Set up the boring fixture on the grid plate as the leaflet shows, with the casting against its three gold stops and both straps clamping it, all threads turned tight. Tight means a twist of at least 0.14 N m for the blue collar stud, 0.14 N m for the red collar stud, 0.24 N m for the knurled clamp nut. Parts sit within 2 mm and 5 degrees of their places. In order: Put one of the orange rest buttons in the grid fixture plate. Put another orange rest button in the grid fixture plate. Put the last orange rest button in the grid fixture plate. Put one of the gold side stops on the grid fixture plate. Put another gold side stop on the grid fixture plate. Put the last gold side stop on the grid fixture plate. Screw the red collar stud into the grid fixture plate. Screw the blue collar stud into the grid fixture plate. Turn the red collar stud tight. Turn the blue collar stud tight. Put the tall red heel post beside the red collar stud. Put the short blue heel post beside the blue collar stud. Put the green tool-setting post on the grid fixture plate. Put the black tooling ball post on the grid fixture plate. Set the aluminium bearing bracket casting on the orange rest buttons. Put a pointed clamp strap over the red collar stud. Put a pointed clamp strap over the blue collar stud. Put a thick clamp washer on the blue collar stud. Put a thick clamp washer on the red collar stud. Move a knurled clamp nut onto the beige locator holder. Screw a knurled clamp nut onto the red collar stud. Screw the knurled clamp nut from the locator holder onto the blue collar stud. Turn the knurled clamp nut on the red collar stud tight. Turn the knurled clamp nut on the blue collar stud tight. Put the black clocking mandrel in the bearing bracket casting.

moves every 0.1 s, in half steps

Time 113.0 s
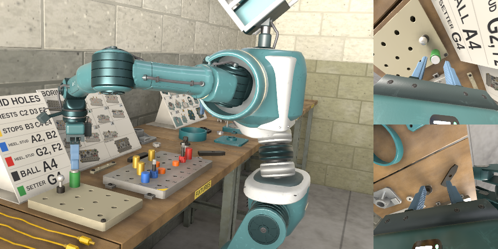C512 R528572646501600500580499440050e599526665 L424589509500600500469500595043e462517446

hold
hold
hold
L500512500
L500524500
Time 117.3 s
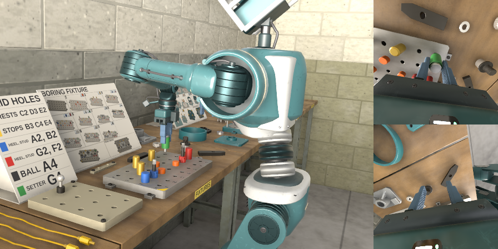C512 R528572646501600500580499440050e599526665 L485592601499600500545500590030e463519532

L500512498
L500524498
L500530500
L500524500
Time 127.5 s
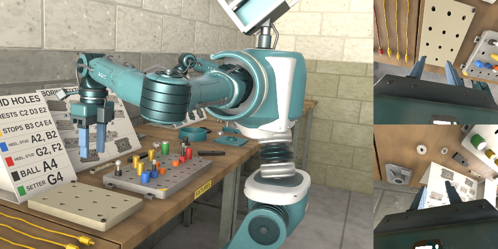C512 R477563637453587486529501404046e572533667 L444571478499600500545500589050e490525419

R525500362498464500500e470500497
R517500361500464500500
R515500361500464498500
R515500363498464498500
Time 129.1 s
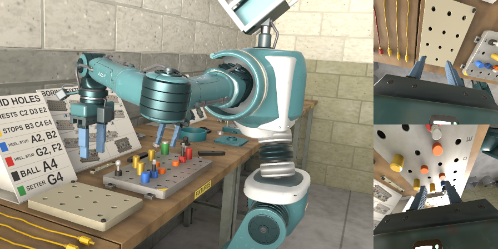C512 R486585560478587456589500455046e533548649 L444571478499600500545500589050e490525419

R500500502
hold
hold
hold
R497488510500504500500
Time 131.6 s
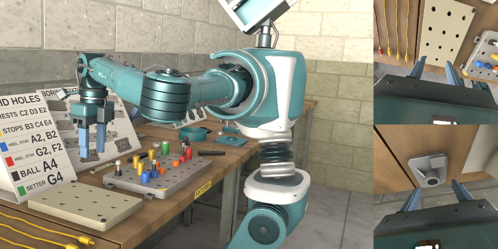C512 R444589680454587518463500407076e543541658 L444571478499600500545500589050e490525419

R472544521502514500500
R487522505502506500500
hold
R498502498
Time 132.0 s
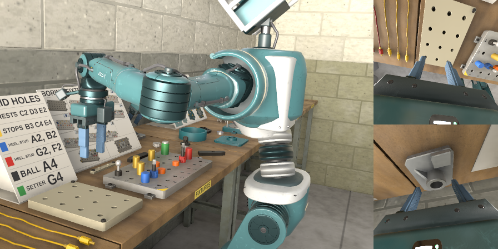C512 R441595682456587522456500410076e538543654 L444571478499600500545500589050e490525419

hold
hold
hold
R494510503
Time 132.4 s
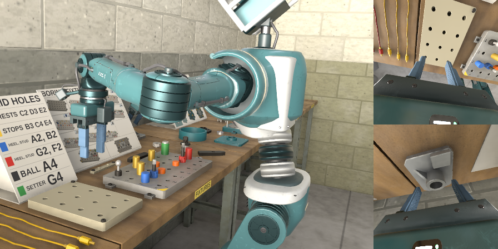C512 R441595682456587522456501410076e538543654 L444571478499600500545500589050e490525419

R487522507500498500500
R481536508
R479540510
R483534508
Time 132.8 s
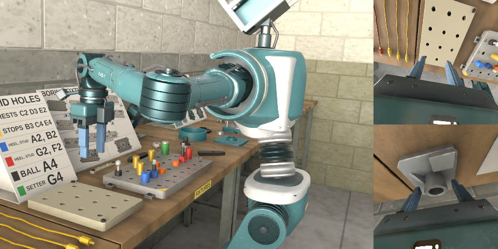C512 R437602684456587521457500410076e533545650 L444571478499600500545500589050e490525419

R489522507
R494510503
hold
R500500500
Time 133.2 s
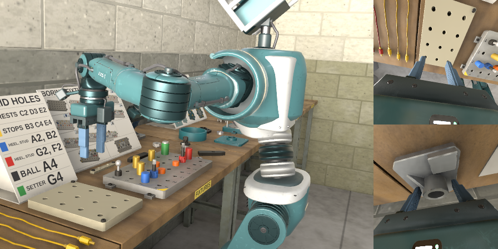C512 R436604685456587521457500410076e530546647 L444571478499600500545500589050e490525419

R502500500500500500470
hold
R500500500
hold
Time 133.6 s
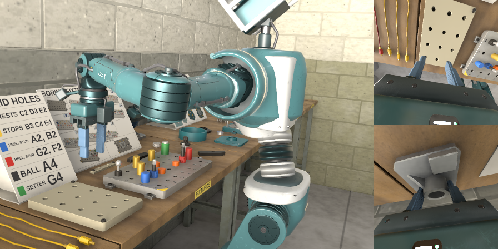C512 R436604685456587521457500410056e530546648 L444571478499600500545500589050e490525419

hold
hold
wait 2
R506486497500498500500
R515468492500494500500
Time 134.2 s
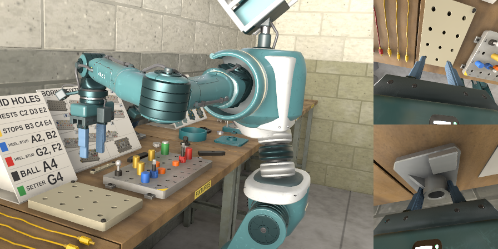C512 R437604684456587521458501409056e531546648 L444571478499600500545500589050e490525419

R528434485500484502500
R541404476500474504500
R554382470500468502500
R561382460500466502500
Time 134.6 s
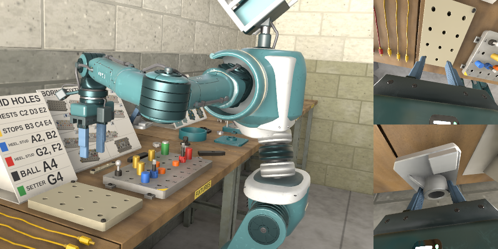C512 R445589680453587513473500404056e544541658 L444571478499600500545500589050e490525419

R567396443500464502500
R575416426500464502500
R577442408500464502500
R576466396500464502500
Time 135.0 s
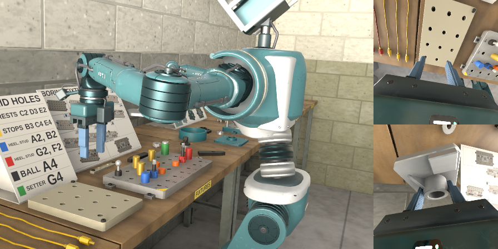C512 R461572663451587500501500400056e560536665 L444571478499600500545500589050e490525419

R571484385500462500500e561492513
R563488380500464502500e547494507
R554490373500464502500e526498503
R545492368500464502500e508500501
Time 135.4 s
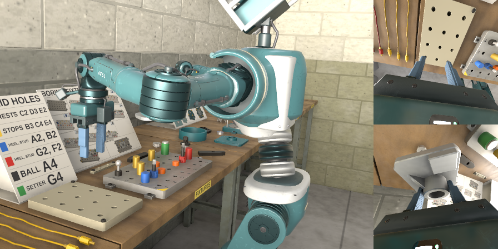C512 R474572638453587487526500403056e570536667 L444571478499600500545500589050e490524419

R532492369500464500500e484502498
R523492364498462502500e466506494
R519492363498464502500e453508491
R519494361500464502500e439512485
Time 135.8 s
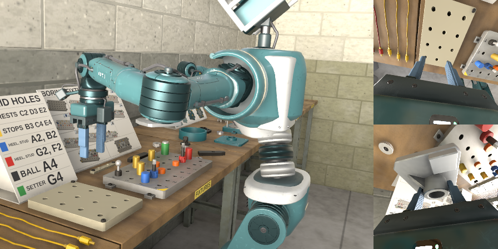C512 R479572610458587475550500413056e564537666 L444571478499600500545500589050e490525419

R519492363500464502500e430510480
R519494365500464500500e422510475
R519494367500464500500e413508466
R518494369500464500500e412512460
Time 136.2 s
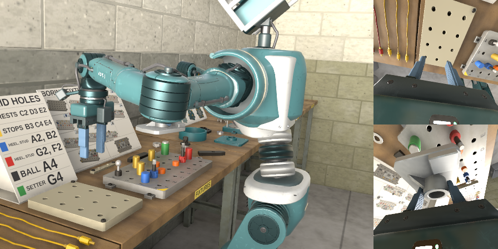C512 R482572583466588466570500429056e548540660 L444571478499600500545500589050e490525419

R521496367498464502500e411510450
R520504375498464502500e418512445
R516540411500466500500e448528456
R510570449500470500500e483542474
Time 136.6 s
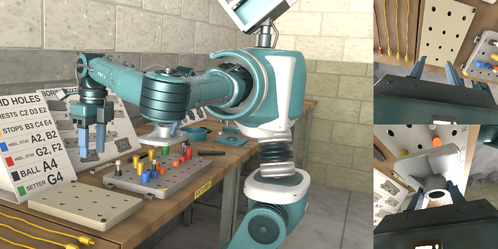C512 R485577560475588458586500449056e532543650 L444571478499600500545500589050e490525419

R506570483498482500500e505538490
R504546496498490500500e510524499
R500520502e508510503
R500504502e504502502
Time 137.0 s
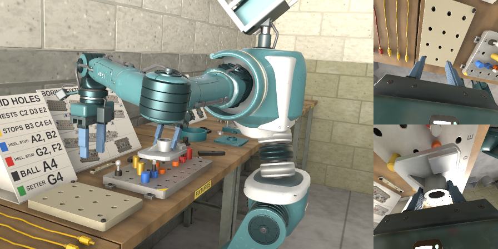C512 R486586559478587456589499455056e532549648 L444571478499600500545500589050e490525419

Re502498502
hold
R500496502500500502500
hold
hold
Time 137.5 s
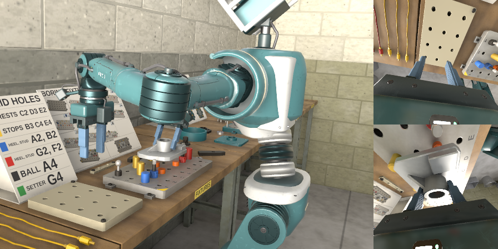C512 R486586559478587456589500455056e533549648 L444571478499600500545500589050e490525419

R502494500
R502496500
R502508500
R500520498
R500530498
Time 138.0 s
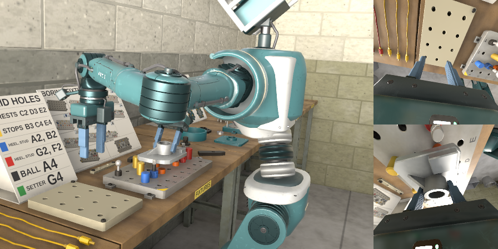C512 R486590559478587456589500455056e533551648 L444571478499600500545500589050e490525419

R500532500
R500522500
R496508500
R494498497
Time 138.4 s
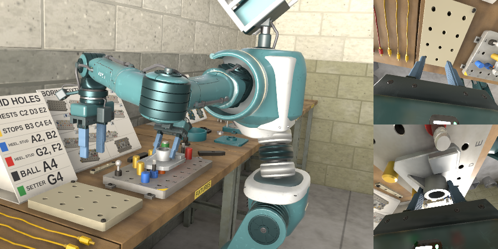C512 R485595558478587456589500455056e534553648 L444571478499600500545500589050e490525419

R496498500
R498500500
hold
R498502500
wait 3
R500496500
hold
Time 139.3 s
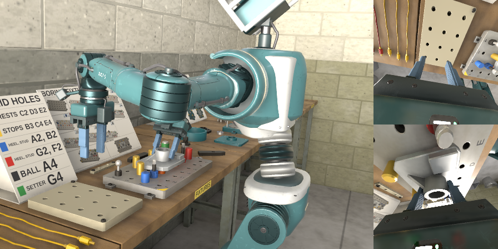C512 R485595558478587456589500455056e534553647 L444571478499600500545500589050e490525419

hold
hold
R500500500500500500512
hold
hold
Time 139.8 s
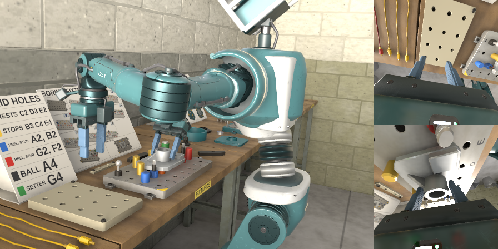C512 R485594558478587456589500455063e533553647 L444571478499600500545500589050e490525419

hold
R500496500
R500482500
R505464509502504500500
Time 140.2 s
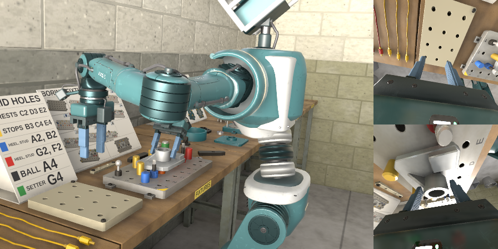C512 R485593558478587456589500455068e533553647 L444571478499600500545500589050e490525419

R519444532506514497500
R538444560511524491474
R556466593515530490500
R572492613517534488500
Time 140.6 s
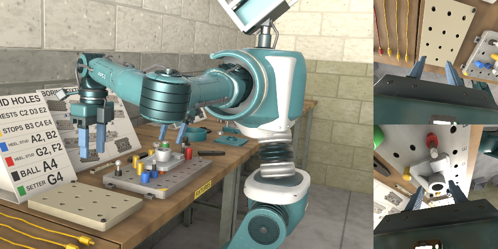C512 R490583567476590464584500445062e539546654 L444571478499600500545500589050e490525419

R579502623518536486500
R581504624516536484500
R581504622516536484500e626460544
R581504622514536481500
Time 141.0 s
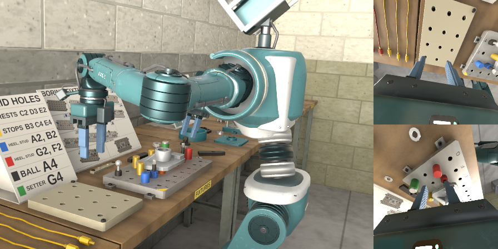C512 R508583595478596482564500423042e563539665 L444571478499600500545500589050e490525419

R579502621512536479500
R579510621512538479500
R580526615512538481500
R573550601510536481500
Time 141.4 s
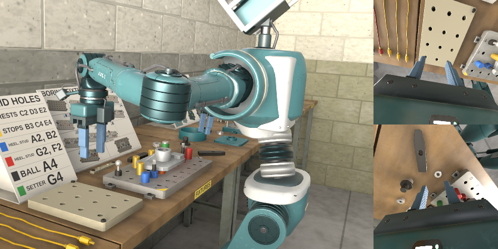C512 R525586619488599495542500409042e591531666 L444571478499600500545500589050e490525419

R552582572508534481500
R531594544506528483500
R516578520503518488500
R505546507503510494500
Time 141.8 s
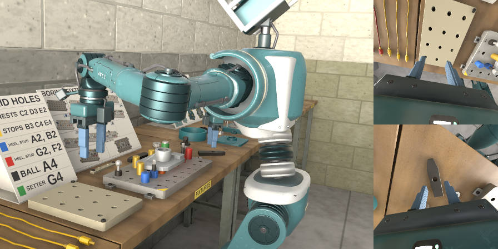C512 R533602630499600500523500403042e598532665 L444571478499600500545500589050e490525419

R502520500
hold
R500500500
hold
hold
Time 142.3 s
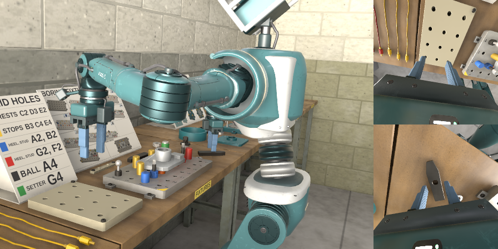C512 R533605630500600501521501402042e597533665 L444571478499600500545500589050e490525419

L501490508500504500500
L503480525500510500492
L507484563500522500500
L511494600500534498500
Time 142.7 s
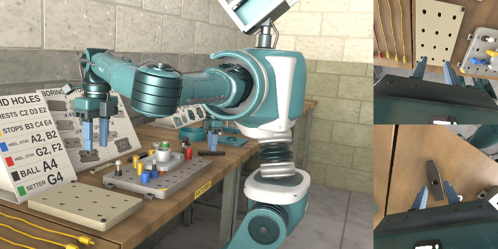C512 R533605630500600501522501402042e597533665 L445568487499600500554500584042e486523422

L515500624500542498500
L517500635500544500500
L517500639502544500500e413454597
L517500639502546500500
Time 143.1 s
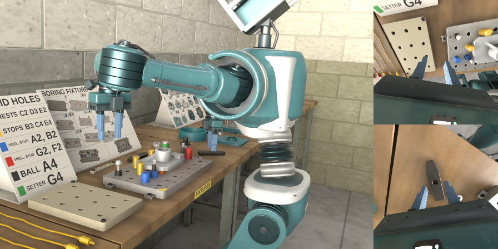C512 R533605630500600501522501402042e597533665 L449568515500600500578501563042e468514439

L515500636502546500500
L517500637502546500500
L517500637502544500500e451480631
L517500639502544500500e463482637
